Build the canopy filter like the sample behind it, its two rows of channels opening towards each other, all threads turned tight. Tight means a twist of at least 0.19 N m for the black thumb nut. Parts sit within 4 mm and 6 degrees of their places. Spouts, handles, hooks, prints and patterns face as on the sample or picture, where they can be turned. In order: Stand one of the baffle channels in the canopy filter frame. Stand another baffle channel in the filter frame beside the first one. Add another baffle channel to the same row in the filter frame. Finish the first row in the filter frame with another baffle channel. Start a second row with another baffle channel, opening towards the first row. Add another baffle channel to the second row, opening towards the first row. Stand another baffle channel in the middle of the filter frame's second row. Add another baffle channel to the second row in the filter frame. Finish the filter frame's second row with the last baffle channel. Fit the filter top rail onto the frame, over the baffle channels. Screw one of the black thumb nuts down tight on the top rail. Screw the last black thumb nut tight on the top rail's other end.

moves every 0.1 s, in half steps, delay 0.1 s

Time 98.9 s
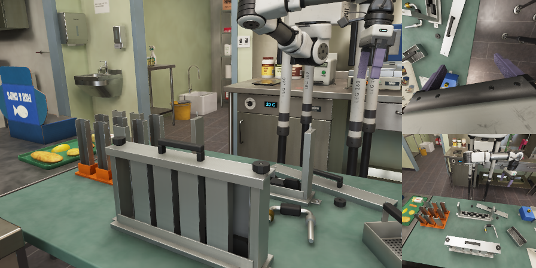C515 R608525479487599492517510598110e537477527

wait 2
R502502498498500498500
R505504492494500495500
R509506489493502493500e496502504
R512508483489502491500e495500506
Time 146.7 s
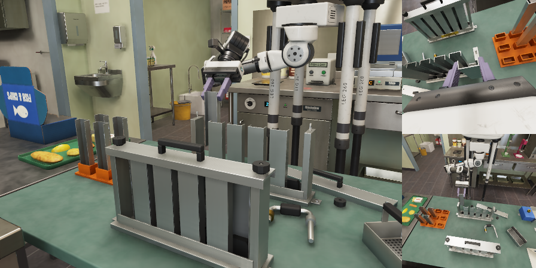C515 R505538489462564433414501551042e507534611

R595502424498500500500
R593502422
R593502422
R593502422
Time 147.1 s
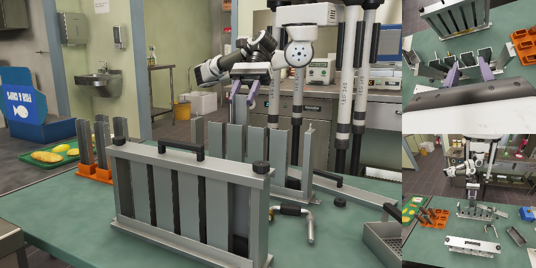C515 R523538473461563433414502551042e501531588

R593504422
R593512424
R589520427e529486378
R573524440
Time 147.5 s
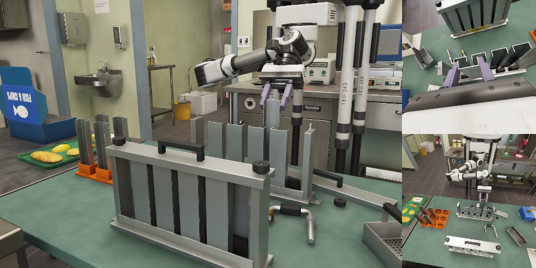C515 R542540457461563433414502551042e502528560

R554522455
R528516474
hold
R500500500
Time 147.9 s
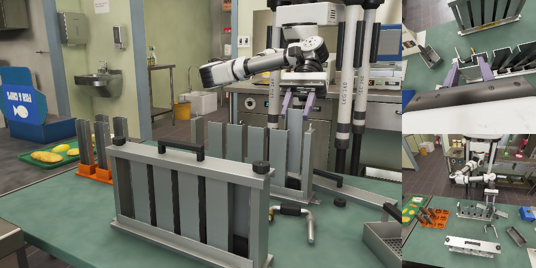C515 R551544449461563433414502551042e507527545

hold
hold
R499516494502500500500
R499530490504500502500
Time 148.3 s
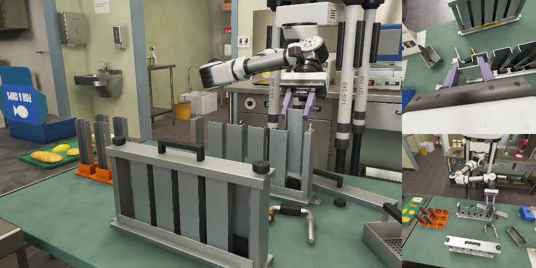C515 R551544449461563433414502551042e507527545

R501540492
R500540498
R500538502
R500536500
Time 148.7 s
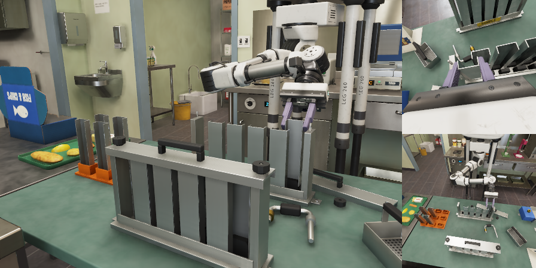C515 R551551448461563433414500551042e507530545

R500520500
hold
hold
R500502500500502498510
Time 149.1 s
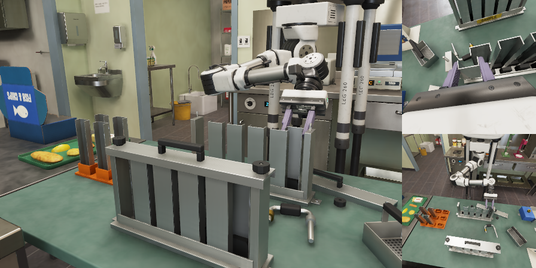C515 R551555448461563433414500551042e508532546

R500502500500500500504
R505492508502500500500
R514472521
R521446530e490454495
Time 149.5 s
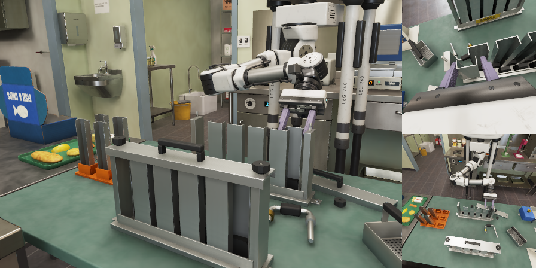C515 R550554449460564434415500552052e507532546

R515420535e484424503
R481424536498500500519e477438530
R435452536e467472577
R398480539
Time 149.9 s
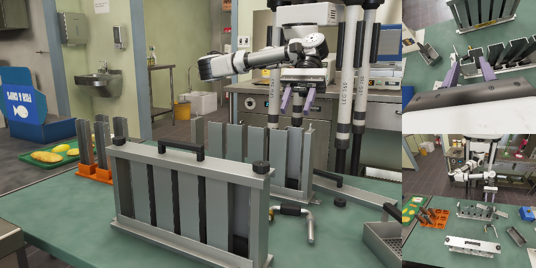C515 R551541456460564434414500552046e505521547

R386492540
R388498542
R388500540
R386500540
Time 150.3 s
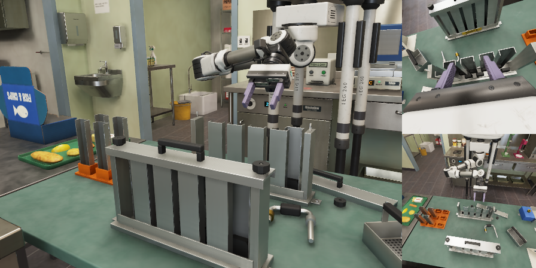C515 R529539465460564434414500552065e499522570

R386500540
R386500540
R386500540498500500500
R386500540e517508582
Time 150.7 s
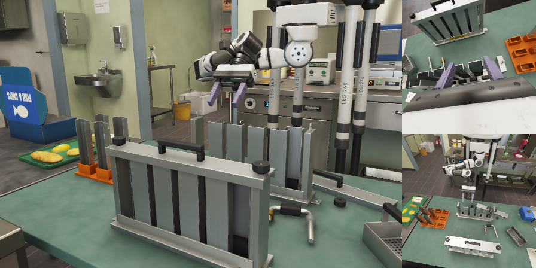C515 R506539473461564434414500552065e500526591

R388500540e516500570
R388502540
R388502540
R386504540
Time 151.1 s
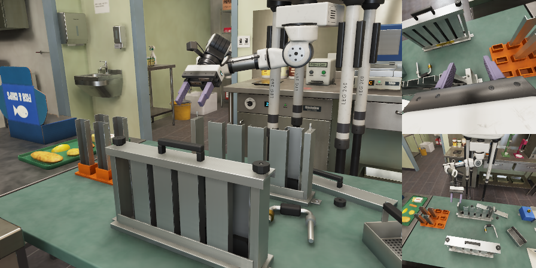C515 R483539482461563433414501551065e504527606

R388508540
R388514540
R388518540
R390520541
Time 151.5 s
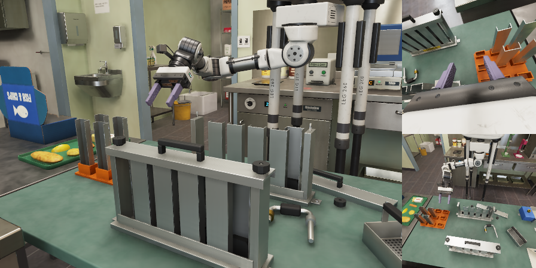C515 R461541490461563433414501551065e506527613

R392520541
R403518536500500502500
R419516529
R446510517
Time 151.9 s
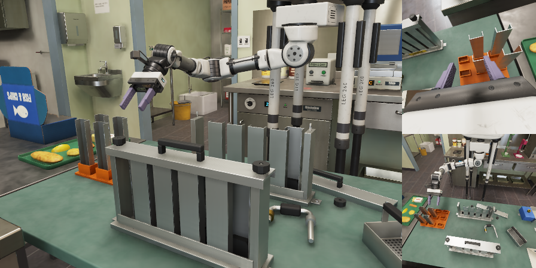C515 R440545498461563433414501551065e507529613

R475504510
hold
hold
hold
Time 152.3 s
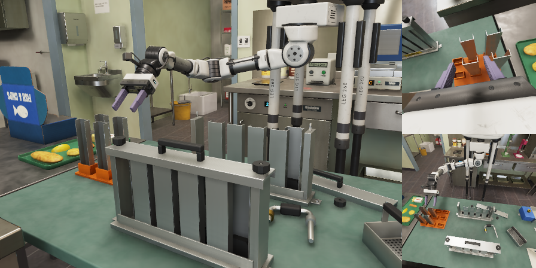C515 R435545500460563433414501551065e506529613

R497512492
R493526485
R490536479
R488536481
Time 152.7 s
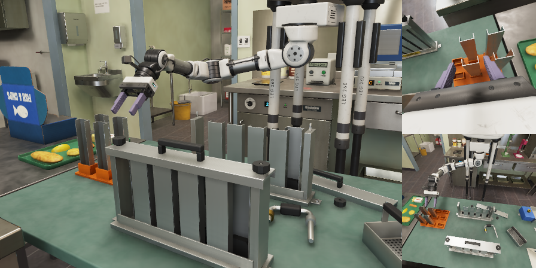C515 R434549498460563433414501551065e506530611

R490534481
R491532483
R495520490
hold
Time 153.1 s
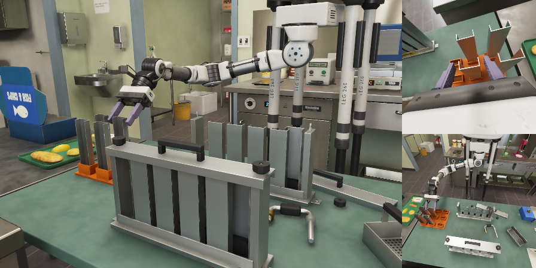C515 R432555495460563433414501551065e506533607

hold
R502498500500500500460
R500500500500500500460
R500500500500500500460
R500500500500500500460
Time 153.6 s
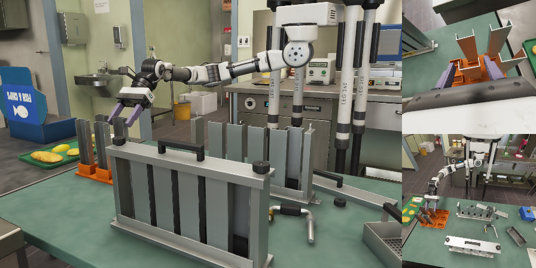C515 R432556495460563433414501551059e505533607

R500500500500500500460
R500500500500500500490
R500496500500500500490
R500482500500500500490
R500464500
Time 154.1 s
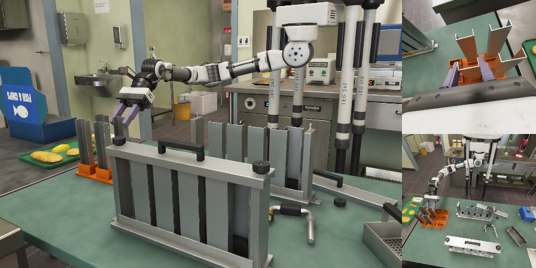C515 R432555495460563433414500552042e505533607

R500452500
R504450502
R514450501
R530454503
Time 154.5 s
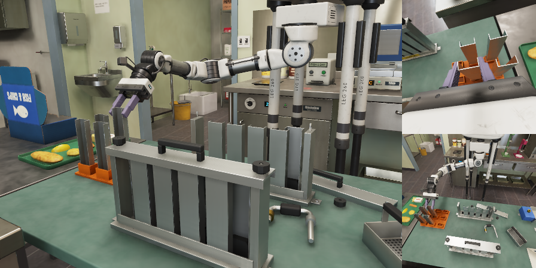C515 R432547495460563433414500551042e504529607

R556460503
R582470505
R602480507
R610490507
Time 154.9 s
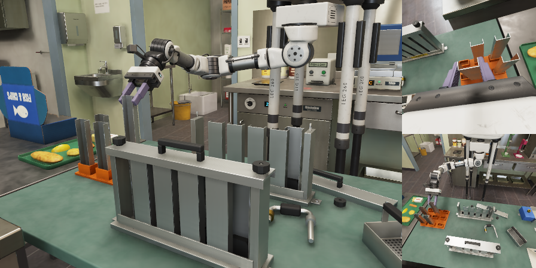C515 R443539495460563433414500552042e505526612

R614496510
R614500510
R614500508
R614500506
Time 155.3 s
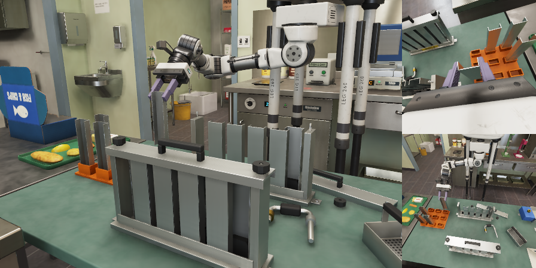C515 R465538497460563433414500552042e509526619

R613502494
R610502481e493500489
R605504465e481496466
R601502450e471494441
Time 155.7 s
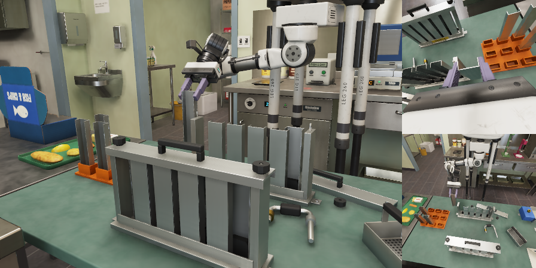C515 R485538496460563433414500552042e510528621

R596502438e463492420
R592500432e462488404
R588502429e467488391
R589500425498498500500e474484385
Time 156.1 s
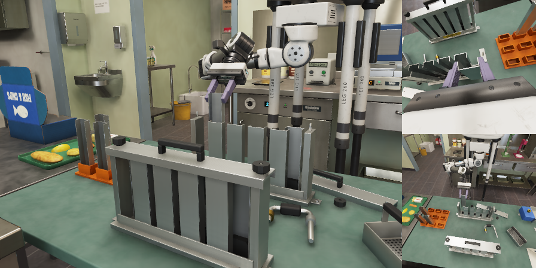C515 R505539486460563433414500551042e503526605

R587502425
R585506425
R583512427
R580518431
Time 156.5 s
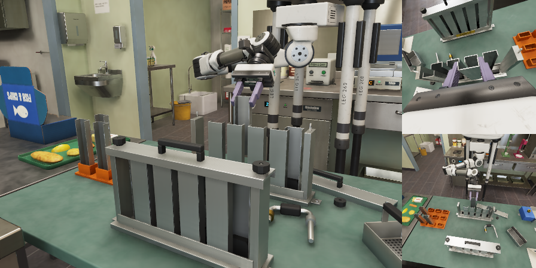C515 R524539469461563433414501551042e499523581

R565522443
R550524458
R526516478
hold
